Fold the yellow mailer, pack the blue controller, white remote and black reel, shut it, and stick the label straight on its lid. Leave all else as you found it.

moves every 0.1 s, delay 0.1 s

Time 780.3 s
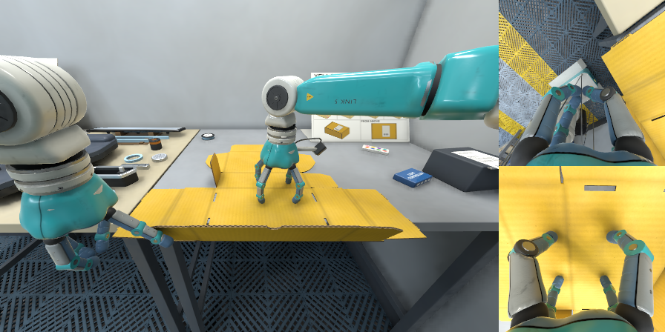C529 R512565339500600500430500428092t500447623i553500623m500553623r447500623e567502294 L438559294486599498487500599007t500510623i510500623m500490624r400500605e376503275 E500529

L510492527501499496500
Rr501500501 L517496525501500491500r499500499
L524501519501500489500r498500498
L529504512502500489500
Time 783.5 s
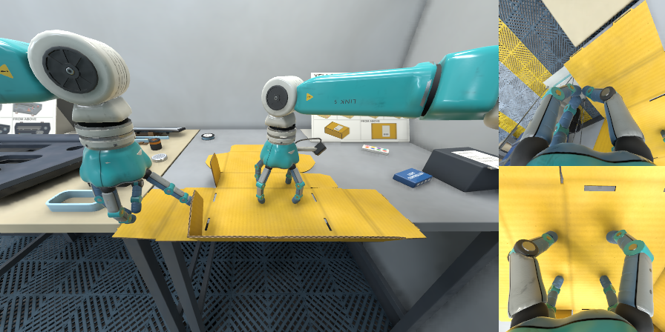C529 R512565339501600500430500428092t500447623i553500623m500553623r447500623e567502294 L444555308491600499486500599007t500510623i510500623m500490624r400500605e382499282 E500529

R501502500500500501500m500503500r501500501 L501475501t500518500i517500500m500483500r572500519
R501495500500501501500i491500502 L502462504500499500500i515500500
R501491500i493500501m500501500 L505467507500496499500r541500499
R501489498501501500500i502500500r499500500 L510479513500493498500
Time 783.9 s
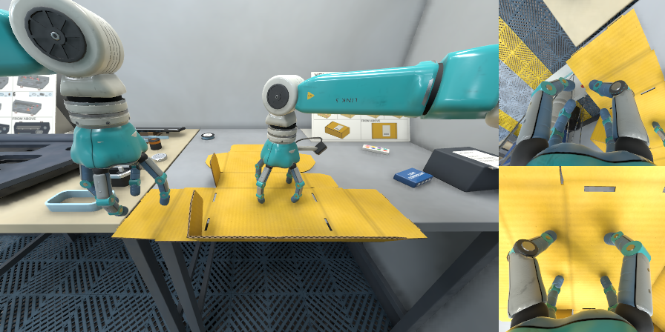C529 R512564338500600499430500429096t500446623i547500624m500555623r447500624e568502293 L444546308492600498486500599036t500525623i524500623m500476624r457500626e381494283 E500529

R501491496i508500499r498500499 L517488524500488496500
R502495494i509500499 L524493534500484495500
R504498486 L528496541500480494500
R506499479 L531497545500478494500
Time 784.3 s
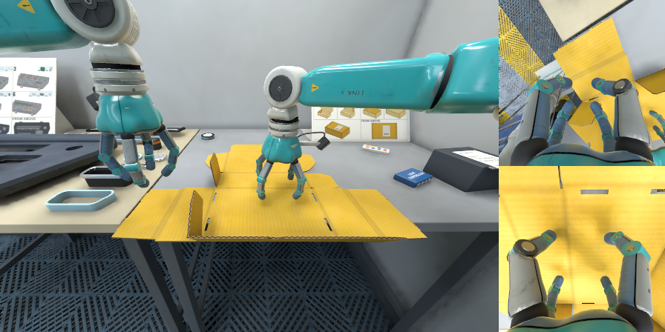C529 R513561337500600500429500429096t500445623i551500624m500555623r446500623e570501293 L451540318497600497469502595042t500528623i528500623m500473624r472500623e388492287 E500529

R507499479 L532497545500478493500
R505501483 L530498543501479493500
R503503489 L525500537501482495500
R502505494 L520503528501486496500
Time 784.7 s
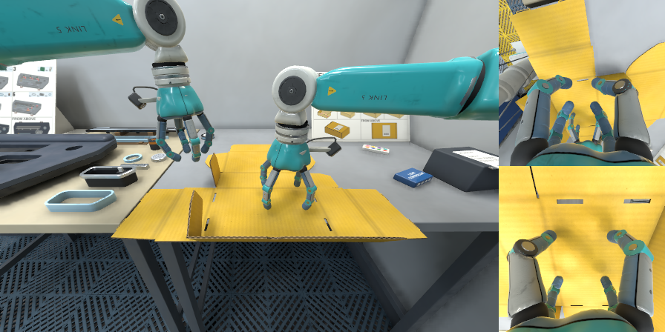C529 R515562329500600500429500430096t500445623i554500624m500555623r445500623e576502292 L464539338508600498441506580042t500528623i528500623m500473624r472500623e404492294 E500529

R502509496 L514508517501491497500
R501511497 L508514508501496498500
R500510499 L505522503
R500511499 L503524501
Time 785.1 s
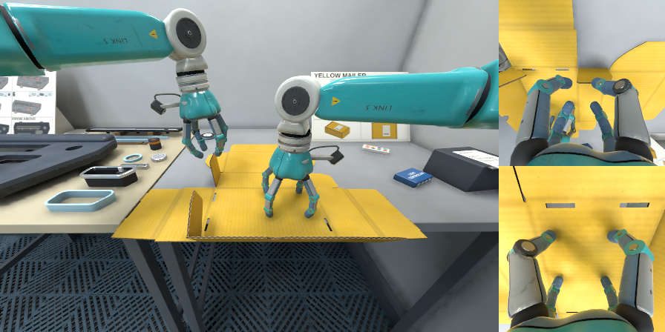C529 R516565328500600500429500430096t500445623i555500623m500555623r445500623e577504291 L471543347512599499430509571042t500528623i528500623m500473624r472500623e413493296 E500529

L502515500
hold
Ri498500501r499500501 L500499500500499500500
L500499500
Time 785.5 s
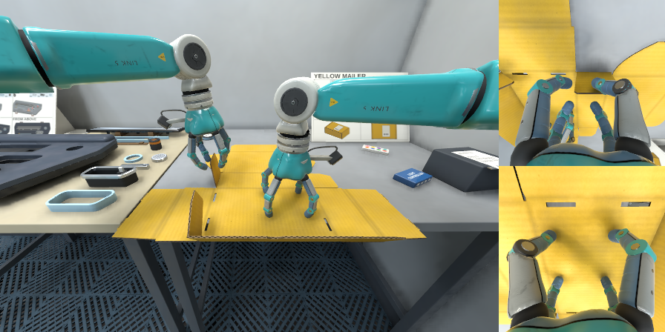C529 R516565328500600500429500429097t500445623i556500622m500555623r446500623e577504291 L472550347512599500430509571042t500528623i528500623m500473624r472500623e415496295 E500529

hold
L500500501t500494500i495500500m500506499r504500500
R501511498m500499501 L500503500
R501512498i497500502r498500501 L501506500t500494500i495500500m500506500r504500500
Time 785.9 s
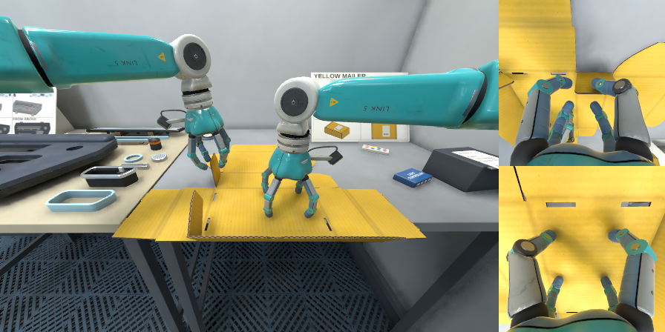C529 R516565328500600500429500429097t500445623i556500622m500555623r446500623e577504291 L472550347512599500430509571037t500525623i526500623m500475623r474500623e415497295 E500529

Rt500501500 L502508500t500494500i495500500m500505500r505500500
L502507501t500494500i495500500m500505500
Lt500494500i495500500m500505500r505500500
Ri496500502 Lt500494500i494500500m500505500r505500500
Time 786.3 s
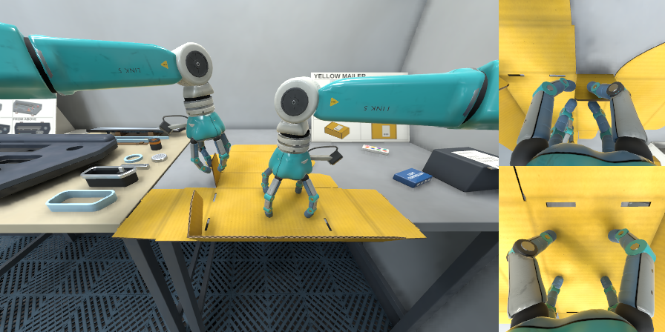C529 R516565329500600500429500429096t500445623i556500623m500555623r446500623e577504291 L473553347512599500430509571023t500518624i520500623m500481623r479500623e416498295 E500529

Lt500494500i494500500m500505500r505500500
Rr497500501 Lt500494500i494500500m500506500r505500500
Lt500494500i494500500m500506500r505500500
Lt500494500i494500500m500506500r505500500
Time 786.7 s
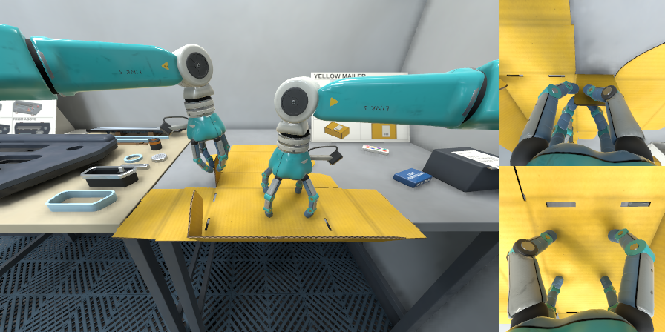C529 R516565329500600500429500429096t500446623i556500623m500555623r446500623e577504291 L473553347512599500430509571012t500512624i514500624m500486624r483500623e416498295 E500529

Ri495500501m500499500 Lt500493499i494500499m500506499r505500500
L500500500t500499499i494500499m500501499r505500500
Rr496500500 Li494500500
Ri495500502 L500500498500501501500t500494497i496500498m500507497r504500498
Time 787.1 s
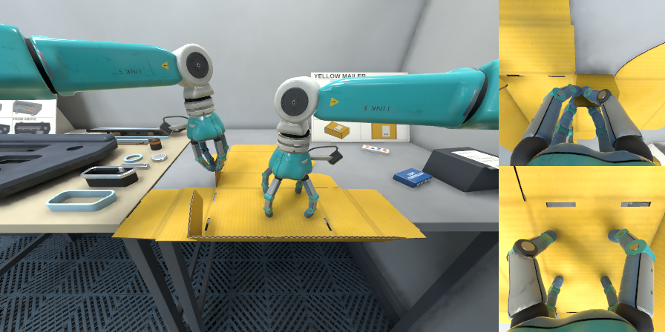C529 R516565329500600500429500429096t500446623i556500623m500555623r446500623e577504291 L473553347512599500430509571006t500508625i509500624m500489624r488500624e416498295 E500529

L500500493502502502500t500483491i483500488m500521488r517500489
Ri494500502 L502500487504502503500t500476484i472500476m500531477r529500478
L503501484504501505500t500473480i467500471m500535471r532500473
Rm500498500 L505502483503499506500i468500471r531500475
